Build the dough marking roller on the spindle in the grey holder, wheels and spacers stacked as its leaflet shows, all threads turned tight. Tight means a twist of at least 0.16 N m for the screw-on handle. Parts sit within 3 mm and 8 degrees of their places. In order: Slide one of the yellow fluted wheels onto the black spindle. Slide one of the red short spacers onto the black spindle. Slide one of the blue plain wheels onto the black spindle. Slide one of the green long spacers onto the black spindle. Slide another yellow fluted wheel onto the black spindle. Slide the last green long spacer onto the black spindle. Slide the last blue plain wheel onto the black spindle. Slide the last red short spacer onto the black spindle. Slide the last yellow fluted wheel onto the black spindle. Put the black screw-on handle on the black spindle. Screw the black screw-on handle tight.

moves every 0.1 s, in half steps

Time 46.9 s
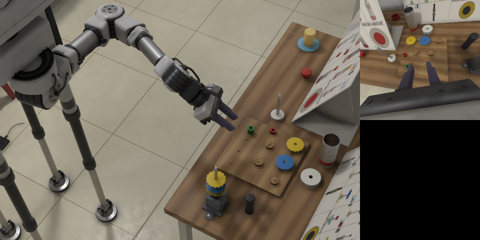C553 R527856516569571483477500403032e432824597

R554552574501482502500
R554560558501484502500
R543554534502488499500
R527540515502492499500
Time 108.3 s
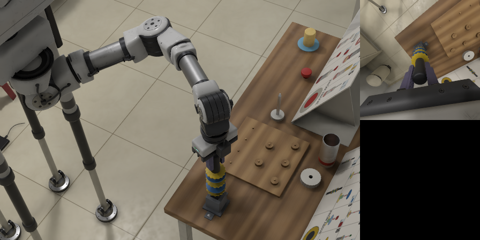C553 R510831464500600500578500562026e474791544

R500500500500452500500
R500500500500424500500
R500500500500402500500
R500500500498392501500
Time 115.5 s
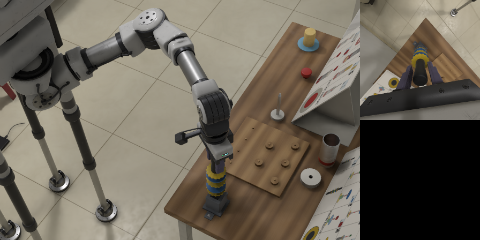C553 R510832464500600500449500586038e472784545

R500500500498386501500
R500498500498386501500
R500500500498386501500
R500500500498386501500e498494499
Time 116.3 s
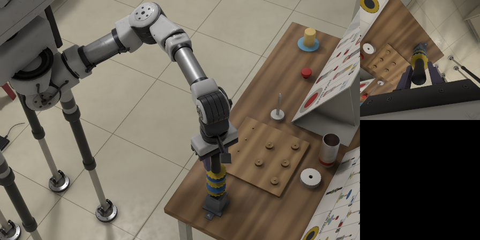C553 R510831464500600500419500441038e470779544

R500502500498386501500e500498500
R500500500498386501500e502504499
R500500500498388501500
R500500500498388501500e498494499
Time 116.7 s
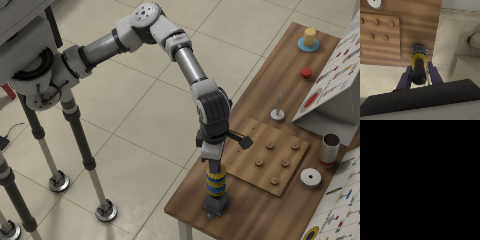C553 R510832464500600500478500402038e470779545

R500498500499386502500e502504499
R500500500499386502500
R500502500500390500483e499496498
R500500500500410500500
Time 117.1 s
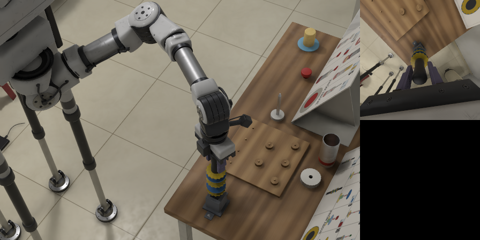C553 R510831464500600500556500417038e470778544

R500500500498438501500
R500500500500488500500
R500500500500536500500
R500500500502576499500
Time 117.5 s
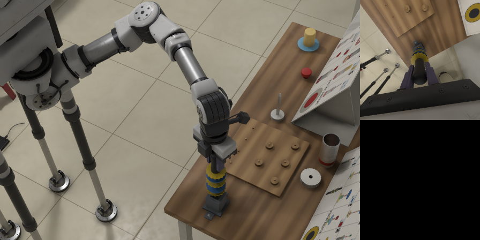C553 R510831464500600500567500426027e470778544

R500500500502600499500
R500500500502612499492
R500500500502614499500
R500500500502614499500e510530499
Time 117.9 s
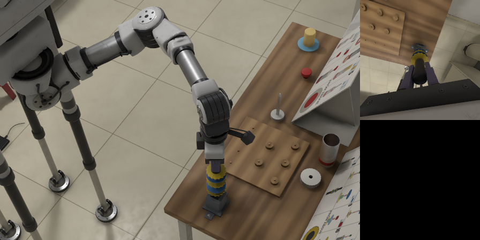C553 R510831464500600500496500400026e471783545

R500500500502612499500
R500500500502612499500
R500500500502614499500
R500500500501614498500
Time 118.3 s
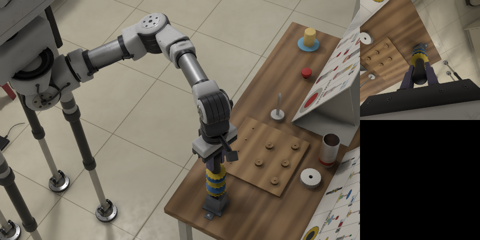C553 R510832464499600500418499443026e473788544

R501500502501614498500
R501500502501614498500e501504502
R502500499501614498500e498488499
R502500499501612498500
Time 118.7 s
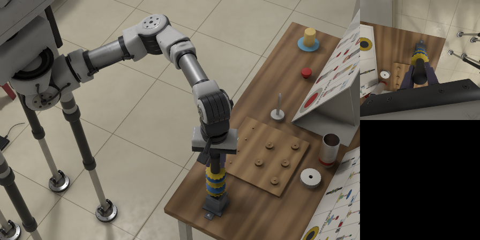C553 R510832464499600500402499522026e473789545

R502500499501612498500
R500500500501614498500
R500500500501614498500e497490503
R500500500499614498500
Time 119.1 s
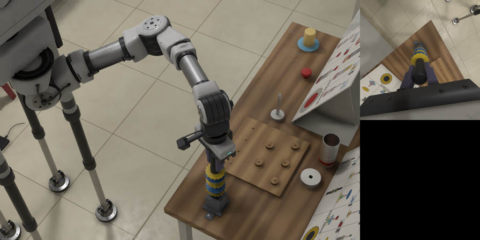C553 R510832464499600501441499581026e474790544

R500500500499614498500
R501500498499614498500e501506502
R499500498499614498500e496486501
R498502501502616499500
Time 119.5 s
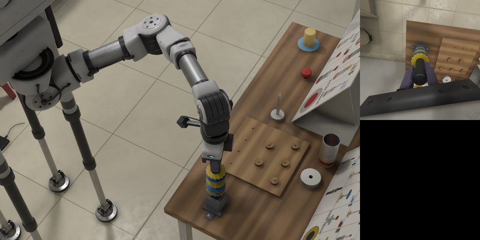C553 R510832464500600500529500596027e473789545

R500500500502612499500
R501500498500594500500
R499500498500568500500
R498500499502538499500
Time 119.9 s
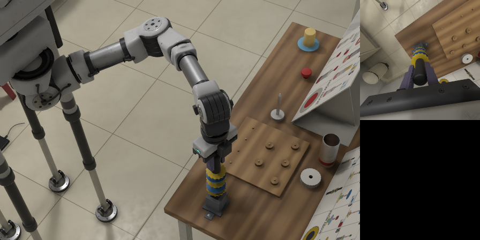C553 R510832464500600500577500564027e474791544

hold
R499500498
hold
R499500498500502500524
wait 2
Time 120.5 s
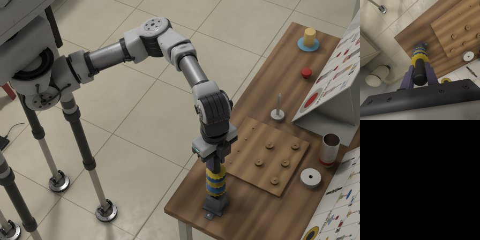C553 R510832464500600500579500561026e474792544

hold
hold
hold
R501498502
R500484500
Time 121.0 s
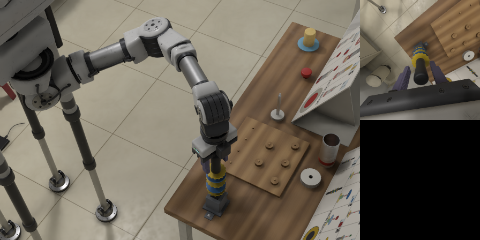C553 R510832464500600500579500561050e474792544

R500466500
R500444500
R496428501
R488422503
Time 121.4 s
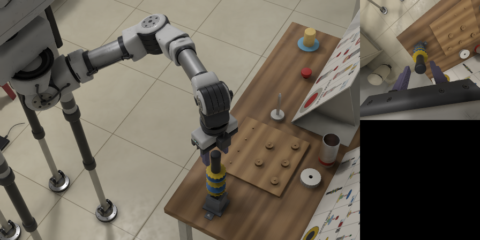C553 R510821464500600500579500561050e473786542

R477420508
R465424516
R456432521
R461450517
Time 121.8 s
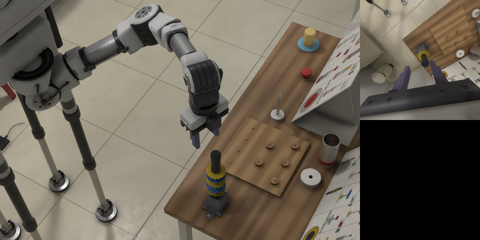C553 R504805467500600500579500561050e470778544

R472468512
R487486506
R496494501
hold
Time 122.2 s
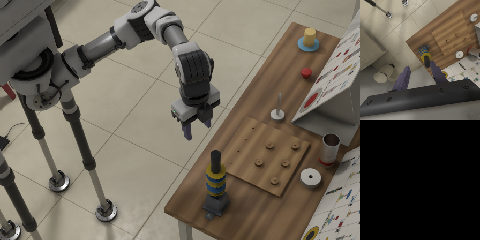C553 R500800468500600500579500561050e468776545

hold
hold
hold
hold
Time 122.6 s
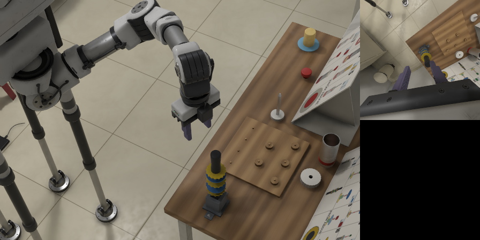C553 R500800468500600500579500561050e468776545

hold
hold
hold
hold
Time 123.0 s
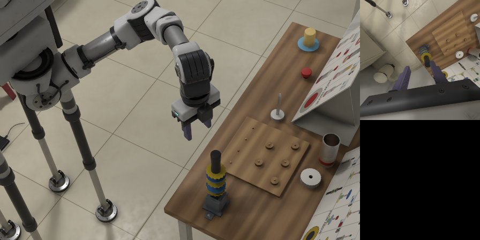C553 R500800468500600500579500561050e468776545

done
